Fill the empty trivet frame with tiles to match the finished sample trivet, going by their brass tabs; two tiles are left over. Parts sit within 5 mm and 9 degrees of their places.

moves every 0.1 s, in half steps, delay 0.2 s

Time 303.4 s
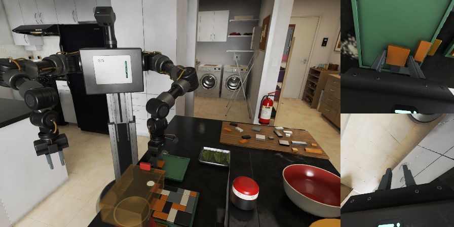C522 R378628416500600500581500559030e333536449 L483648443499600498468498405056e521550482

L498494498490500504500
L497498492
L494500487
L491500481
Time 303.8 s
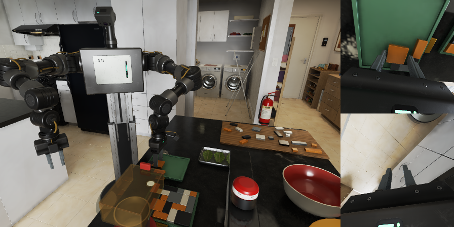C522 R378628416500600500581500559030e333536449 L483646443497599490468489406056e526550486

L493500481
L494500487
L497498494
hold
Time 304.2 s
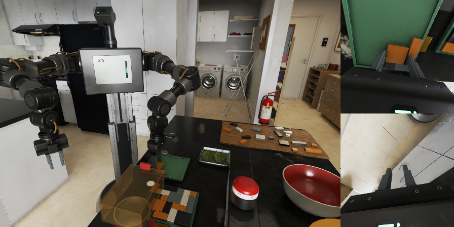C522 R378628416500600500581500559030e333536449 L481646439497599490468490406056e523550484

hold
L500500498
hold
hold
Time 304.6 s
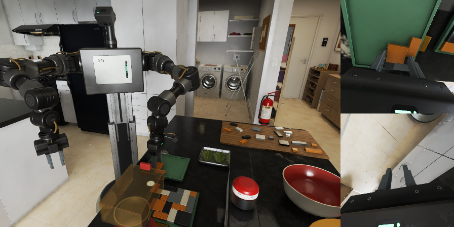C522 R378628416500600500581500559030e333536449 L481646439497599490468490406056e523550484

hold
L503500504
L503496508
L503488508e506486501
L503472506
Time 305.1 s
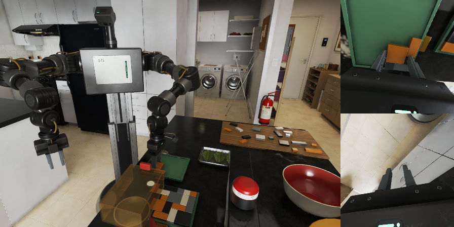C522 R378628416500600500581500559030e333536449 L481646439497599490468489406056e523550484

L508442513500502500500
L518420525502504500482
L539436553502504500500
L557472578504504499500
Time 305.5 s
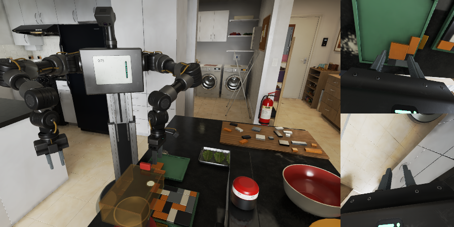C522 R378629416500600500581500559030e333536449 L483636442497599490466489406054e528542486

L571498592504504499500
L575504591504504499500e573494567
L575506591504506499500e570492572
L573504590504506497500
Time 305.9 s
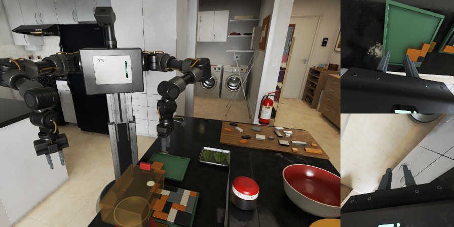C522 R378628416500600500581500559030e333536449 L494632456497600492464491407038e539540494

L573504590504504497500
L575504587504504499500
L578504587504504499500
L580504585504504499500
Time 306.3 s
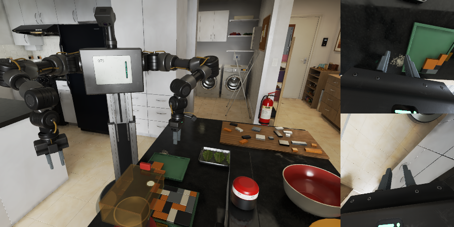C522 R378628416500600500581500559030e333536449 L511633476498600494460494408038e556539515

L582504582504504497500
L582504582504506497500
L581504580
L581504580502504500500
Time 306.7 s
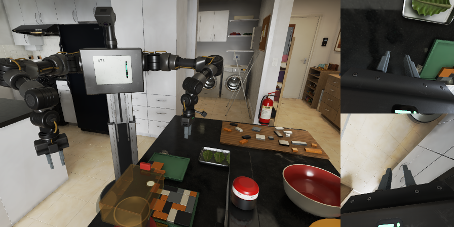C522 R378628416500600500581500559030e333536449 L528634493499600496457496410038e566540536

L583504578504504499500
L585504578504504497500
L589504575504504497500
L589504575502504498500
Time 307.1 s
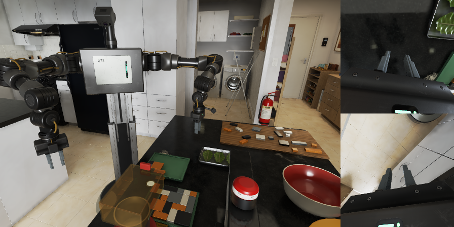C522 R378628416500600500581500559030e333536449 L542635507499600498455498411038e570540554

L588504573502506498500
L590504573
L592504571502504500500
Re500500498 L594504568502504500500e488506565
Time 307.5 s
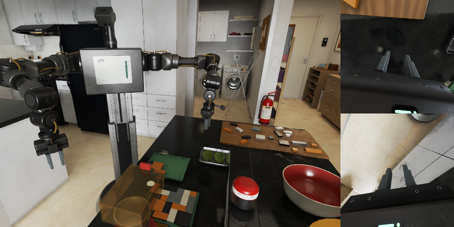C522 R378628416500600500581500559030e333536449 L563636524500600499452499413038e569540578

L593502566500506498500
L593502564
L595502564500504498500
L597504562502504500500
